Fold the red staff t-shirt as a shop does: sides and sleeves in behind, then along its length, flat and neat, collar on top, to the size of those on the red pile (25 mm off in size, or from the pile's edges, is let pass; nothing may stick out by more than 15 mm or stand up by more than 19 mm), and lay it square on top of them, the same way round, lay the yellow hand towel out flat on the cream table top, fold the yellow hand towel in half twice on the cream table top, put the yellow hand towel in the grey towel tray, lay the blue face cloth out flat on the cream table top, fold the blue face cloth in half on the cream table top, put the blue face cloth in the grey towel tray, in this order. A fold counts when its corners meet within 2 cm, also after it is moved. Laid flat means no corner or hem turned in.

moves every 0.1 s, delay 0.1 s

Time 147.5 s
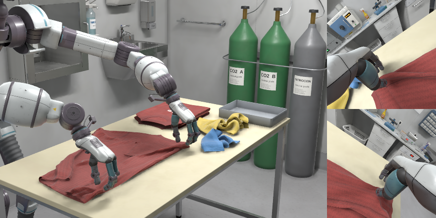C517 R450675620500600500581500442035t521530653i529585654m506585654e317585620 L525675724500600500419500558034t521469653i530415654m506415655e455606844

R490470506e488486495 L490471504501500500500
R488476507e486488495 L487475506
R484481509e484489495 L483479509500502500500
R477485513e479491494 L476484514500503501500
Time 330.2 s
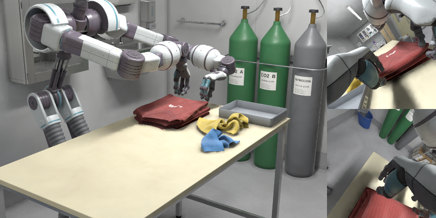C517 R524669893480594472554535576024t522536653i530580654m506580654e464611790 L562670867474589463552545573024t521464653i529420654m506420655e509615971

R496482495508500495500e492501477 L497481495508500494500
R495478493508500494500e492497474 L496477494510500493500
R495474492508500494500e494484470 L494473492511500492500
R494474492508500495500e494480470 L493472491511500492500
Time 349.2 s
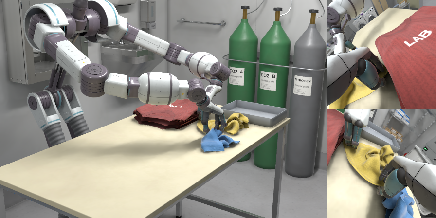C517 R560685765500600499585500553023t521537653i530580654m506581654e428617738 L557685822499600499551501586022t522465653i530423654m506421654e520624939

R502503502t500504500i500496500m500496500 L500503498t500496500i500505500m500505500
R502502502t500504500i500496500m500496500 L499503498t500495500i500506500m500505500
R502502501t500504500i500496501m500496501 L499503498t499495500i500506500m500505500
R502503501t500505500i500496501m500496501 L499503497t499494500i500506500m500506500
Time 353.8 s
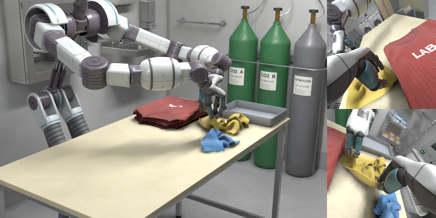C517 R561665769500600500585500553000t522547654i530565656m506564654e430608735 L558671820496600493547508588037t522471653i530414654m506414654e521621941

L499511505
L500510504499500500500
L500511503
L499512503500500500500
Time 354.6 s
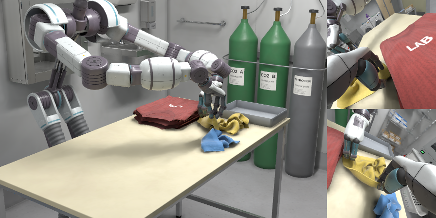C517 R561664769500600500585500553000t522547654i530565656m506564654e430608735 L557681823495599491546511588037t522471653i530414654m506414654e518625944

L500506501
hold
hold
hold
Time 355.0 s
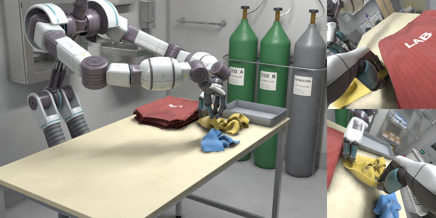C517 R561664769500600500585500553000t522547654i530565656m506564654e430608735 L557683823495599491546511588037t522471653i530413654m506414654e517626944

hold
L499502500
L499503500
L500504500
L500503500
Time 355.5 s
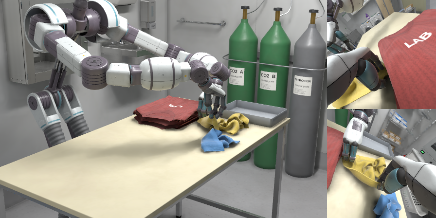C517 R561664769500600500585500553000t522547654i530565656m506564654e430608735 L557684823495599491546510588037t522471653i530414654m506414654e517626944

L500504499
L500504499
L499504500
L499504500t499499500
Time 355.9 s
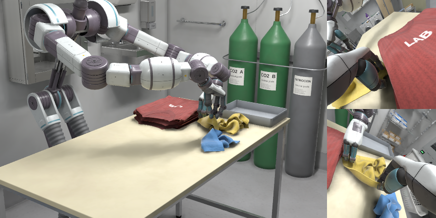C517 R561664769500600500585500553000t522547654i530565656m506564654e430608735 L557685823495599491546510588037t522471653i530414654m506414654e517627943

hold
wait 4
L500504499500500500500
L500504499501500500500
L499505499502500499500
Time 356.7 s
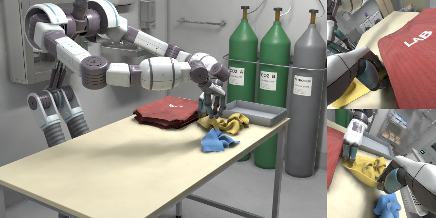C517 R561664769500600500585500553000t522547654i530565656m506564654e430608735 L557685823496600492546509588036t522470653i530413654m506414654e517627943

L499505499503500498500
L499504499
hold
hold
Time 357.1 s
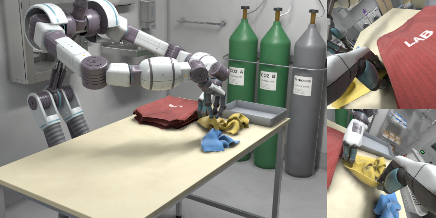C517 R561664769500600500585500553000t522547654i530565656m506564654e430608735 L557685823498600496546505589036t521470653i530414654m506414654e518626942

Li499500500
Lt499499501
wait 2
Lt500496499i500503500m500503500
L500504499t500493499i501504500m500504500
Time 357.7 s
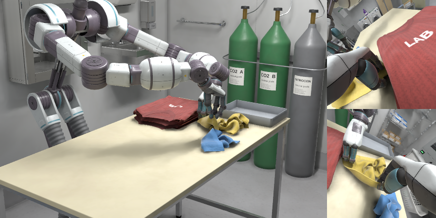C517 R561664769500600500585500553000t522547654i530565656m506564654e430608735 L557685823498600495546505589036t521470654i529414654m506414654e518626942

L499504498i501504500m500504500
L499503498i500504500m500504500
L499503498t500496500i500504500m500504500
L499503498t500496500i500504500m500504500
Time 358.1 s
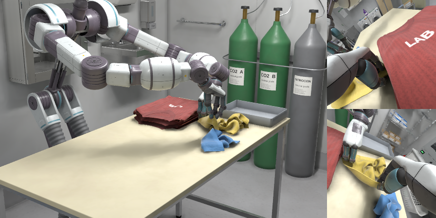C517 R561664769500600500585500553000t522547654i530565656m506564654e430608735 L557685822498600495546505589025t521464653i530419654m506419654e518626942

L499504498t500496500i500504500m500504500
Lt500495500i500504500m500504500
L499504499t500495500i500505500m500504500
L499504498t500495500i500505500m500504500
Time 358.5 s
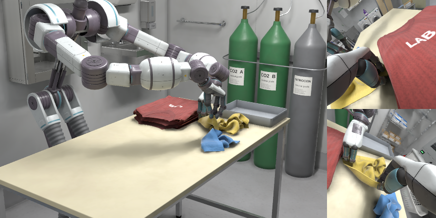C517 R561664769500600500585500553000t522547654i530565656m506564654e430608735 L557685821498600495546506589016t521460654i530423655m506424654e518626941

Lt500495500i500505500m500504500
L500504499t500495500i500505500m500504501
L500504499t500494500i500505500m500504501
Lt500494500i500506500m500505500
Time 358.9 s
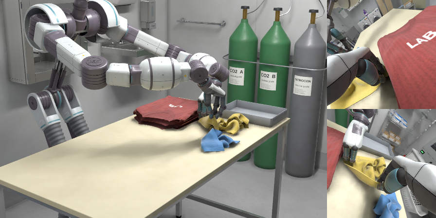C517 R561664769500600500585500553000t522547654i530565656m506564654e430608735 L556685820497600495546506589005t522455654i530429655m506429655e518627941

Lt500494500i500506500m500506500
Lt500493499i500507499m500506499
Lt500492499i500502499m500506499
Lt500495499i500504499m500501499
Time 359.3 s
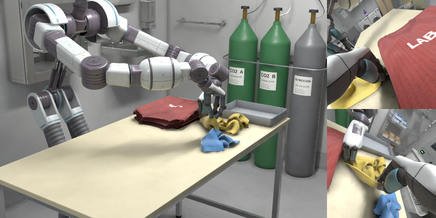C517 R561664769500600500585500553000t522547654i530565656m506564654e430608735 L556685820497600495546506589000t521451654i530433656m506434655e518627941

Lt501490497i499508498m500503499
L500504502t502484494i499513496m500505497
Lt502481493i499515494m500507497
L501504501
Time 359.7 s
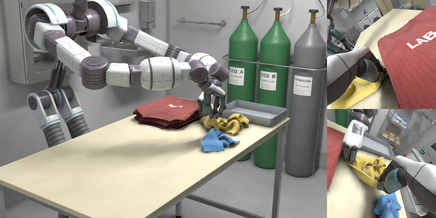C517 R561664769500600500585500553000t522547654i530565656m506564654e430608735 L556685820497600495546506589000t521445653i530435655m506437654e518627941

hold
hold
L501502501501500500500
L501499500
L501495499501500499500
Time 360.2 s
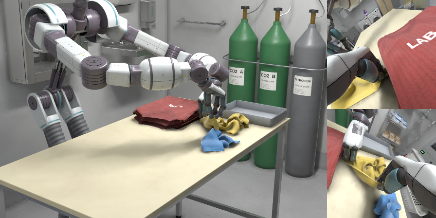C517 R561664769500600500585500553000t522547654i530565656m506564654e430608735 L556685820497600495546505589000t520445653i530435655m506438653e518626940

L501491498501500499500
L501488497
L501487497501501500500
L502486496
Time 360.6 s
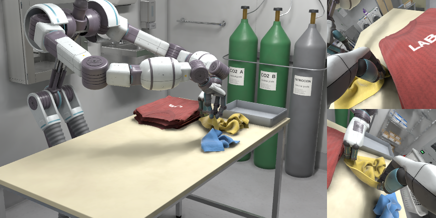C517 R561664769500600500585500553000t522547654i530565656m506564654e430608735 L557681819498600496546504589000t520445653i530435655m506438653e519625940

L502485495
L502482494
L502481494
L502485496
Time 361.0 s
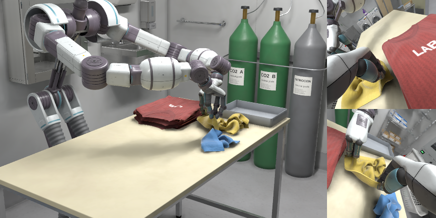C517 R561664769500600500585500553000t522547654i530565656m506564654e430608735 L557674817498600497547504588000t520445653i530435655m506438653e521623938

L501490497
L501495498
L500499499
hold
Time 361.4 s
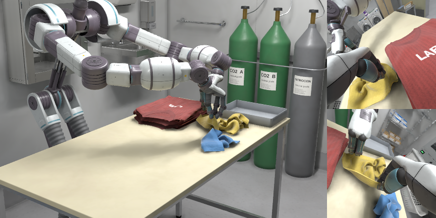C517 R561664769500600500585500553000t522547654i530565656m506564654e430608735 L558669816498600497547504588000t520445653i530435655m506438654e522622936

hold
Lt501503500i500502499m500498501
hold
Lt501500500i499503499
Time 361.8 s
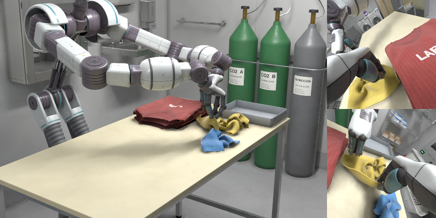C517 R561664769500600500585500553000t522547654i530565656m506564654e430608735 L558669816498600497547504588000t520446653i530434655m506438654e522622936

Lt502495498i499506498m500500499
Lt501498500i499503499m500500499
Lt501499500m500499500
Li500502499m500500501
Lt501499499
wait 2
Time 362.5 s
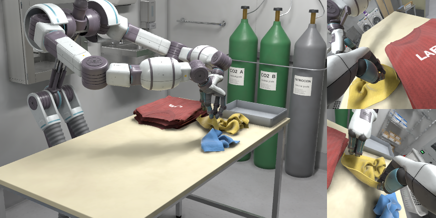C517 R561664769500600500585500553000t522547654i530565656m506564654e430608735 L558669816498600497547504588000t520448653i530434655m506436655e522622936

Lt501498499
Lt501497499i500503499m500500499
hold
L500500500500499500500t501498500i500502500
R501499499 L501498501500498500500t501506500i500495500m500493501
R502498499 L501495502500497500500t501516501i500486500m500484501
R503497498501500499500 L501492502501495499500t502516500i500482500m500481500
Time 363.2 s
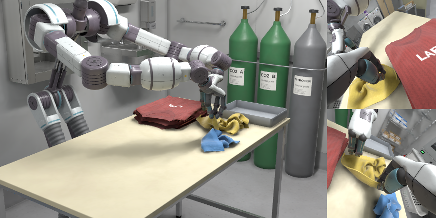C517 R562664769500600500585500553000t522547654i530565656m506564654e430607735 L558669816498600497545504589000t520451653i530432655m506432654e522621937

R503497498501501498500 L502490503501492499500t500516500i500485500m500486500e501491510
R504496497 L502487503501490499500t500509500
R505494496501501498500 L503486504501489500500
R507493496501502498500 L502487504501488500500
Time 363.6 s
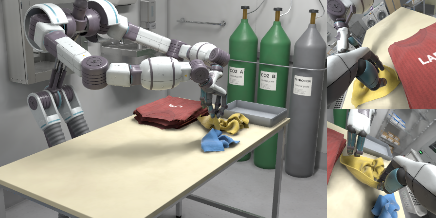C517 R563662768502600501585498552000t522547654i530565656m506564654e430607735 L559664817500600499534501594033t521469653i530415655m506415654e522618942

R507494495501502498500 L503489504501488499500
R508492495501502497500 L502491502500488499500
R508493494501502497500 L501493502500488500500
R508492494501502497500 L500496502500487500500
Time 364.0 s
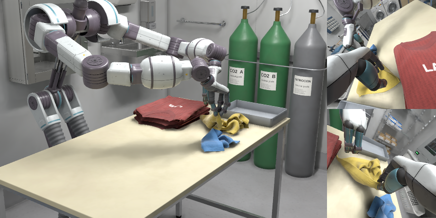C517 R566660766505600503586494550000t522547654i530565656m506564654e431607736 L560660819500600500518500598034t521470653i530415655m506415654e522616945

R509491495501502497500 L500498500500487500500
R509491494502502497500 L500500500500486500500
R508492494502502497500 L501500500500485500500
R508493493501502497500 L501500500500484499500
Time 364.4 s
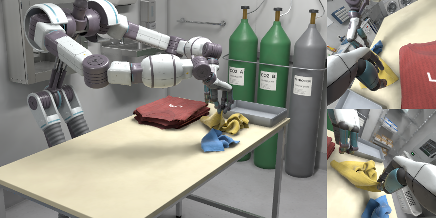C517 R571655763510599505588489547000t522547654i530565656m506564654e432607736 L560659819500600500495500600034t521470653i530415655m506415654e520615950

R508492494501502497500 L500500499500483499500
R508492495501502497500 L500500499500483500500e499497506
R507493495501502497500e502495500 L501500500500483500500
R507493495e502495501 L501500500500484500500
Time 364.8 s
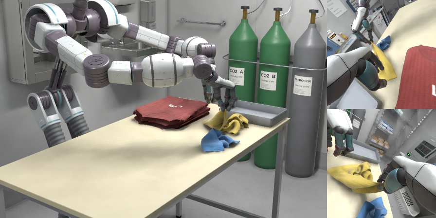C517 R574652761514599507588485544000t522547654i530565656m506564654e433606737 L560659819500600500473500596034t521470653i530415655m506415654e520615951

R507493495501501498500e503497501 L500500499500484499500
R506496497501501498500 L500501499500485499500
R506493496501502498500 L501499499500486500500
R505494497501501498500 L501500500500488500500
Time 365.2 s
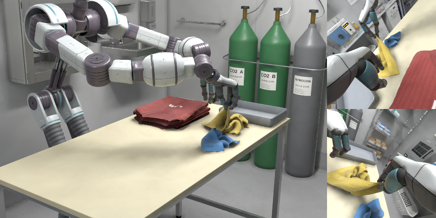C517 R577650759517598508589482543000t522547654i530565656m506564654e434605737 L561659819500600500451500587034t521470653i530415655m506415654e519615952

R503497498501501498500 L500501500500490500500
R502498499 L500500500500493500500
R502498498 L500499499500496499500
L500500499500498499500
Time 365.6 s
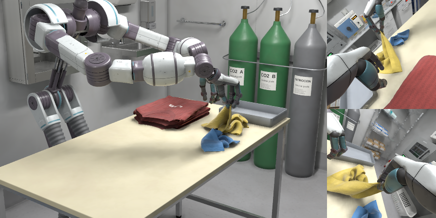C517 R579648758519598509589479541000t522547654i530565656m506564654e434605738 L561659819500600500438500578034t521470653i530415655m506415654e519617951

R500500500
hold
hold
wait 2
R499499500500501500500 Lt500502500i500498500m500497500
